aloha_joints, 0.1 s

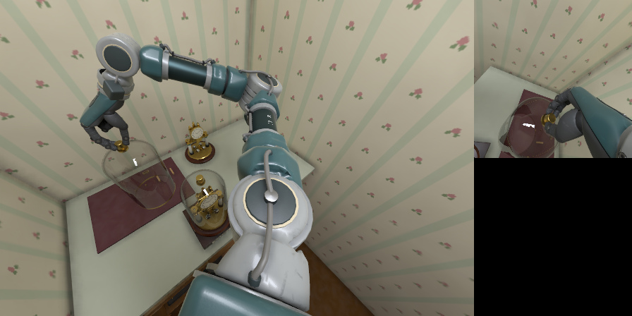R joints 88 79 -67 109 102 -73 -8, 482 -285 402, -1 1 -100, 78 63 0, 13, tips 14 32 124, 25 60 126, 6 60 125, -11 43 56, -22 42 51. Torso joints 824. Base. Head -73 49. Camera 77 -81 702, 20 -63 -75, -95 -30 0
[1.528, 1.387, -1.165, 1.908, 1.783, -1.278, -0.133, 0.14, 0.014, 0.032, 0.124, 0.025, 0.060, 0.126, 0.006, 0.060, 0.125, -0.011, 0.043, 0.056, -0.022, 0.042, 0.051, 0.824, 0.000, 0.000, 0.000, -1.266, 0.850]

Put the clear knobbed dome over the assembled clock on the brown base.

[1.565, 1.398, -1.129, 1.790, 1.765, -1.358, -0.142, 0.01, 0.018, 0.050, 0.118, 0.022, 0.049, 0.122, 0.006, 0.053, 0.122, -0.011, 0.044, 0.055, -0.022, 0.042, 0.051, 0.824, 0.000, 0.000, 0.000, -1.266, 0.850]
